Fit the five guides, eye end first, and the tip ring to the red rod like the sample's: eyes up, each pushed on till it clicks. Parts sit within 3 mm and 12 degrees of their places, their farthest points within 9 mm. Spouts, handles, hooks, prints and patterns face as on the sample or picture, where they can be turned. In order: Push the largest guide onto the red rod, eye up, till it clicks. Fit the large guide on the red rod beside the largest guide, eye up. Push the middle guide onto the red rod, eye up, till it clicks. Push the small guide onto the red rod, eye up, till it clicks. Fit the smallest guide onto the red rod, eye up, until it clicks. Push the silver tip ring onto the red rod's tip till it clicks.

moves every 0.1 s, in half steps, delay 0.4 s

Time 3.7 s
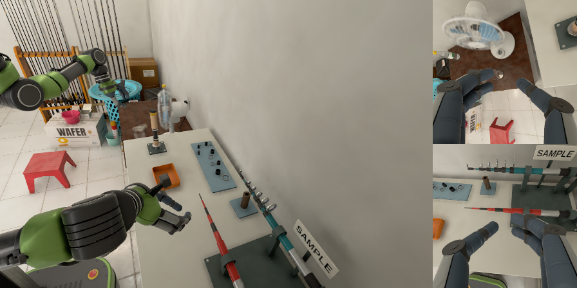C537 R488614328563570533550496413018t500482645i512517646m488517646e379586278 L397631501533582547508547412034t500526645i512475647m488475647e355582409

B539534455
B531529464
B522520474
B512511486
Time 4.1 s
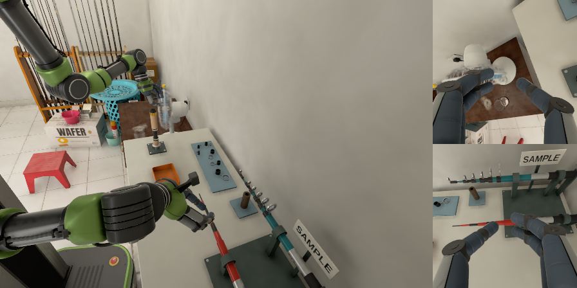C537 R503615330567571522536495407018t500482645i512517646m488517646e386586294 L439633515539582541494547412034t500526645i512475647m488475647e382582428

hold
hold
hold
hold
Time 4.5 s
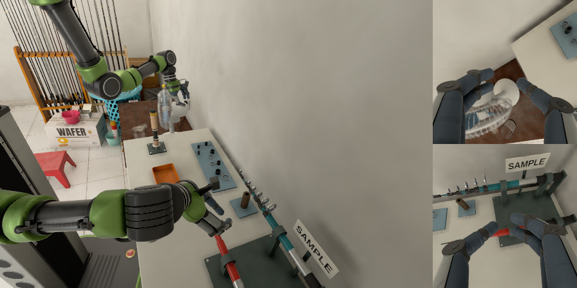C537 R513615327569571515526495404018t500482645i512517646m488517646e392586305 L470633518543582536484547413034t500526645i512475647m488475647e403582438

hold
hold
hold
hold
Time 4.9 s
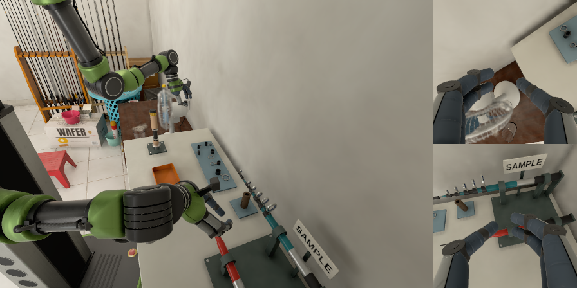C537 R512615326569571515525496403018t500482645i512517646m488517646e393586306 L471632517544582536484547413034t500526645i512475647m488475647e404582438

hold
hold
hold
hold
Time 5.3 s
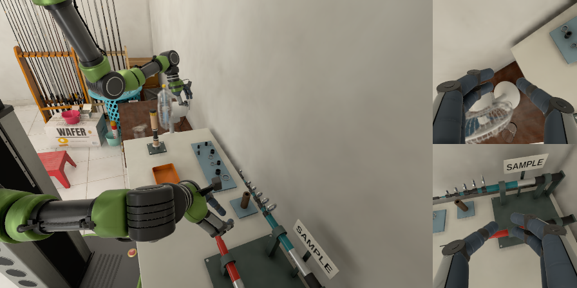C537 R513615327569571515525495403018t500482645i512517646m488517646e393586306 L472633518544582536484547413034t500526645i512475647m488475647e405582439

hold
R498504499 L498504499
R496516498e500518500 L496516498e500518500
R496534498e500536500 L496534498e500536500
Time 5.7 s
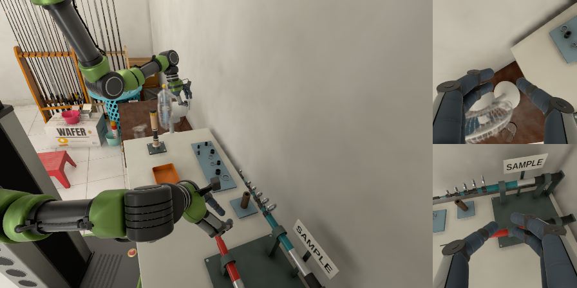C537 R513615326569571515525495403018t500482645i512517646m488517646e393586306 L471632517544582536484547413034t500526645i512475647m488475647e405582439

R496554498e500552500 L496552498e500552500
R499566497e500556500 L498564499e500556500
R499564497e500556500 L499562497e500556500
R498560499e500556500 L499558497e500556500
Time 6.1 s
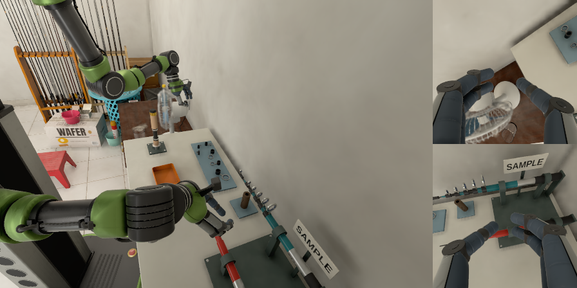C537 R513616327569571515525495403018t500482645i512517646m488517646e393586306 L472633518544582536484547413034t500526645i512475647m488475647e405583439

R496556498e500556500 L499556497e500556500
R496554498e500556500 L498554499e500556500
R496546498e503556499 L498546499e502556501
R498532499e504546500 L498530499e502546501
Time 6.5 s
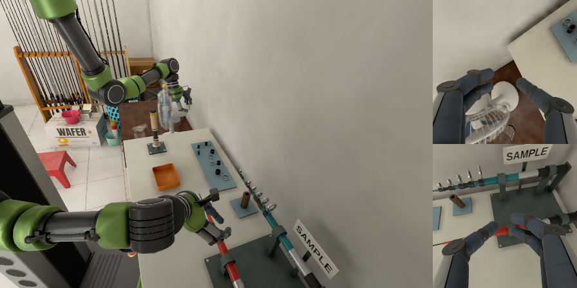C537 R513625327569571515525495403018t500482645i512517646m488517646e393595306 L471643517544582536484547413034t500526645i512475647m488475647e405591439

hold
hold
hold
hold
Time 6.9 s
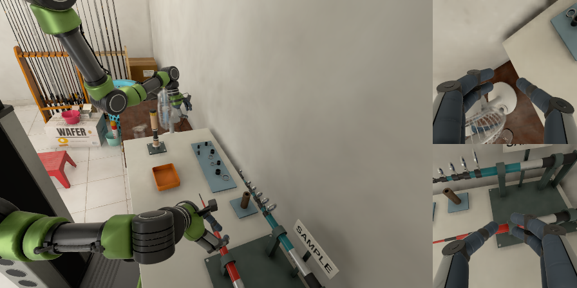C537 R513634327569571515525495403018t500482645i512517646m488517646e393604306 L471652517544582536484547413034t500526645i512475647m488475647e405600439

R492502494 L506502489501504503500
R484504487499500502500 L517506482503510506500
R470508480500500504500 L535510464506520510500
R458512473499498506500 L550514448510528515500
